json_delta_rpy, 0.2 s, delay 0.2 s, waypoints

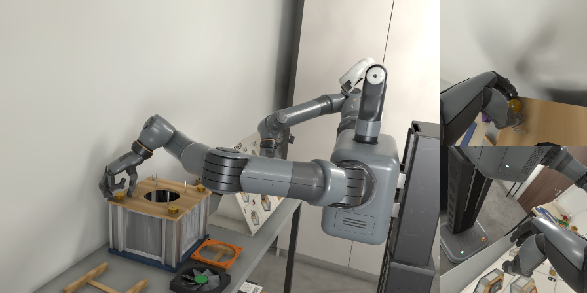R 337 -196 135, 0 0 -100, -34 94 0, 44, tips 17 16 123, 26 77 124, 6 77 124, -13 40 66. L 702 213 194, 1 0 -100, -77 -63 0, 39, tips 17 -19 124, 26 -74 125, 6 -75 125, -13 -40 67. Base. Camera 61 1182 697, 32 -90 -29, -94 -35 6

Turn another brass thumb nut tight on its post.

{"right": {"position": {"x": -0.8, "y": 0.6, "z": 1.1}, "rotation": {"roll": -0.1, "pitch": -0.3, "yaw": 0.2}, "grip": 0.47, "thumb": {"thumb_x": -0.7, "thumb_y": 0.1, "thumb_z": 0.0}, "index": {"index_x": 0.4, "index_y": 0.8, "index_z": -0.1}, "middle": {"middle_x": 0.0, "middle_y": 0.1, "middle_z": 0.0}, "ring": {"ring_x": -0.2, "ring_y": 0.2, "ring_z": -0.7}}, "left": {"position": {"x": 0.3, "y": 1.8, "z": 0.8}, "rotation": {"roll": 0.0, "pitch": 0.0, "yaw": 0.2}, "thumb": {"thumb_x": 0.6, "thumb_y": 0.1, "thumb_z": 0.0}, "index": {"index_x": 0.3, "index_y": 0.2, "index_z": 0.0}, "middle": {"middle_x": 0.0, "middle_y": -0.1, "middle_z": 0.0}, "ring": {"ring_x": -0.2, "ring_y": 0.0, "ring_z": 0.1}}, "base": {"forward": 0.1, "left": 0.0, "turn_left": 0.0}}
